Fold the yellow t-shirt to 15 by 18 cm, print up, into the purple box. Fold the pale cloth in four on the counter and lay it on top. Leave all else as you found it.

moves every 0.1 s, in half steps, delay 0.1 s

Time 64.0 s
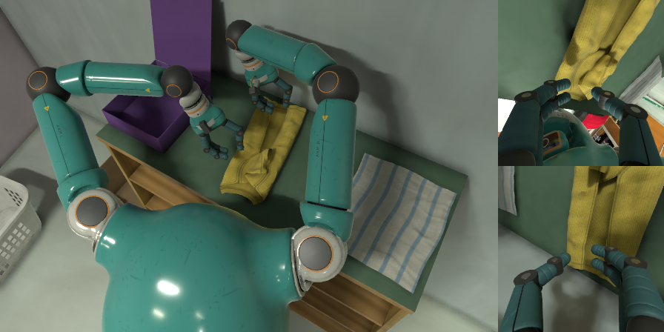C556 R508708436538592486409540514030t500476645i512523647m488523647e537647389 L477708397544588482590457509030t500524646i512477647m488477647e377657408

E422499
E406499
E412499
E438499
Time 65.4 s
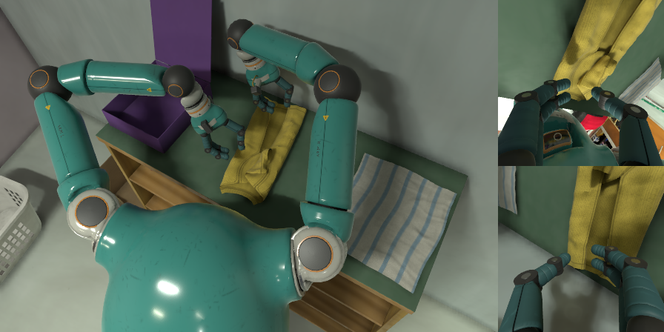C556 R510708435536592486408538512030t500476645i512523647m488523647e539646388 L478708397543589484590459513030t500524646i512477647m488477647e380656409

R520488489500488510500 L517496496498486509500
R522488488500486510500t500499500i500501500m500501500 L518494498498482509500i500501500
R525488486500484510500 L520494497497480511500
R527488483499484511500 L523496494497480511500
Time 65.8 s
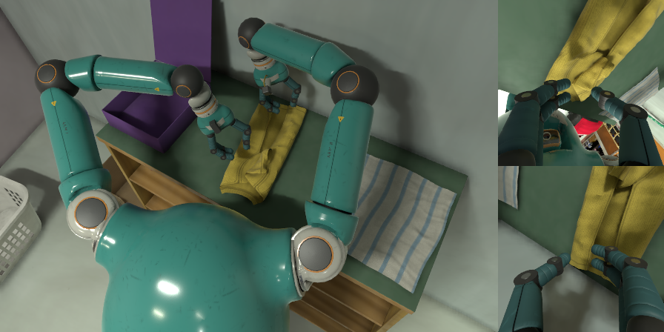C556 R514705433531594489405532504030t500476645i512523647m488523647e546644385 L481707397539591486591465522030t500524646i512477647m488477647e385653410

R528488481499484513500 L525496494497480511500
R528488479499482515500 L526496496497478513500
R529488476499480515500e553492466 L525498494495476514500
R531490474499480515500t500499500i500501500m500501500 L525498494495476514500t500499500m500501500
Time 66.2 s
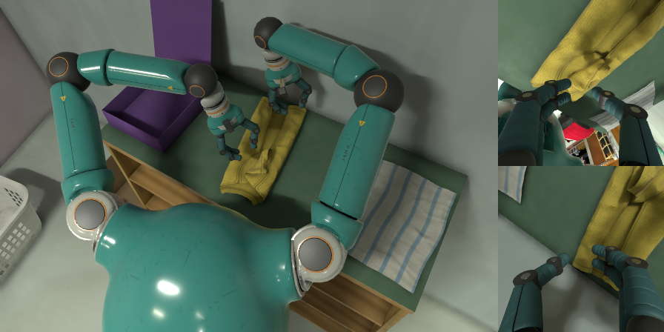C556 R519703429524597493403523492032t500475645i512524647m488524647e557643380 L486706396532594489589474537030t500524646i512478646m488477647e394648410

R530492472499480515500 L525498494497476513500
R532494470499480515500 L527500493498474515500
R533496465499478515500 L529500493496474516500e555474488
R532498463500476516500 L529500493495472514500
